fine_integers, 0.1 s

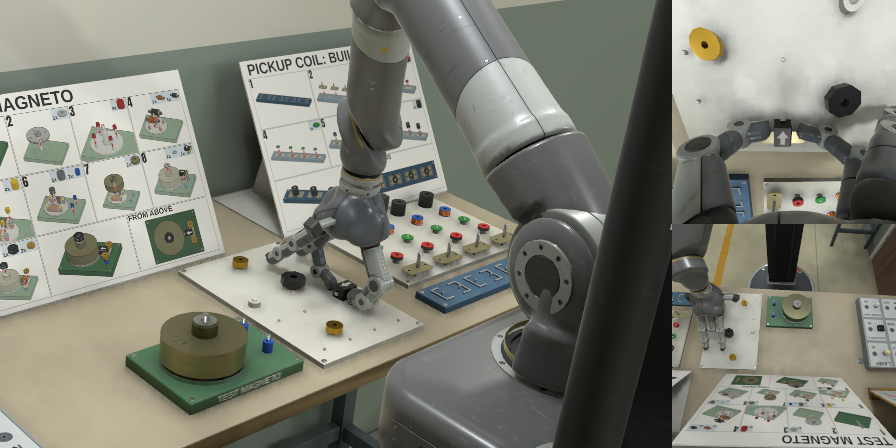R 586 -251 5, 5 -1 -100, 100 0 5, 31, tips 0 -28 158, 30 124 158, 0 26 160, -30 122 159. Camera -412 871 778, 62 -68 -40, -70 -71 11
58618,-25075,542,21876,21974,478,3088,0,-2832,15818,3034,12402,15767,0,2587,16012,-3034,12242,15910

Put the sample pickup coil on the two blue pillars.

58632,-25062,575,21875,21969,490,2398,0,-2335,15820,3034,12469,15698,0,2088,16012,-3034,12520,15680
